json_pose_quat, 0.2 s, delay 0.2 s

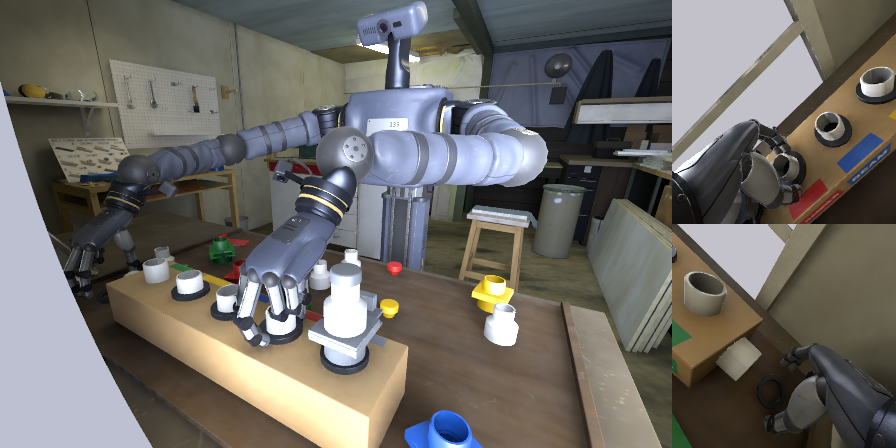R 741 -300 44, 2 0 -100, 98 17 2, 77, tips 15 1 124, 24 92 126, 6 92 125, -10 41 65, -22 39 59. L 734 118 97, 2 -1 -100, -98 18 -2, 48, tips 15 -9 124, 23 -72 125, 6 -73 125, -10 -42 57, -21 -41 52. Base. Camera 972 344 321, -82 -49 -29, -51 86 0
{"right": {"position": [0.741, -0.300, 0.044], "rotation": [0.008, 0.643, 0.766, 0.009], "gripper": 0.077, "thumb": [0.015, 0.001, 0.124], "index": [0.024, 0.092, 0.126], "middle": [0.006, 0.092, 0.125], "ring": [-0.010, 0.041, 0.065], "little": [-0.022, 0.039, 0.059]}, "left": {"position": [0.734, 0.118, 0.097], "rotation": [0.005, -0.642, 0.767, -0.009], "gripper": 0.048, "thumb": [0.015, -0.009, 0.124], "index": [0.023, -0.072, 0.125], "middle": [0.006, -0.073, 0.125], "ring": [-0.010, -0.042, 0.057], "little": [-0.021, -0.041, 0.052]}, "base": [0.000, 0.000, 0.000]}

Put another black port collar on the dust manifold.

{"right": {"position": [0.740, -0.300, 0.033], "gripper": 0.067, "thumb": [0.015, 0.006, 0.124], "index": [0.024, 0.089, 0.126], "middle": [0.006, 0.087, 0.125], "ring": [-0.010, 0.041, 0.066]}, "left": {"position": [0.734, 0.118, 0.098], "gripper": 0.047, "index": [0.023, -0.073, 0.126], "middle": [0.006, -0.073, 0.126], "ring": [-0.010, -0.042, 0.058], "little": [-0.021, -0.041, 0.053]}}
